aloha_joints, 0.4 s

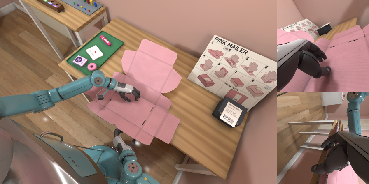R joints 47 56 -100 135 -18 -42 13, 321 -96 816, 66 3 -75, 0 100 4, 61, tips 15 9 125, 21 85 125, 5 84 125. L joints 31 16 -35 88 62 -51 -25, 495 -2 826, 0 -43 -90, -60 72 -34, 26, tips 16 -29 123, 21 -69 125, 4 -70 125. Torso joints 303. Base. Camera 241 -197 1553, 38 24 -89, 57 -82 2
[0.542, 0.278, -0.608, 1.542, 1.085, -0.882, -0.428, 0.27, 0.016, -0.029, 0.123, 0.021, -0.069, 0.125, 0.004, -0.070, 0.125, 0.827, 0.971, -1.747, 2.361, -0.309, -0.737, 0.228, 0.63, 0.015, 0.009, 0.125, 0.021, 0.085, 0.125, 0.005, 0.084, 0.125, 0.303, 0.000, 0.000, 0.000]

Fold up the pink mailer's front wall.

[0.533, 0.272, -0.611, 1.520, 1.095, -0.868, -0.451, 0.39, 0.013, -0.017, 0.125, 0.021, -0.069, 0.125, 0.004, -0.071, 0.125, 1.168, 0.939, -1.769, 2.373, 0.365, -0.719, 0.138, 0.65, 0.015, 0.008, 0.125, 0.021, 0.085, 0.125, 0.003, 0.088, 0.125, 0.303, 0.000, 0.000, 0.000]
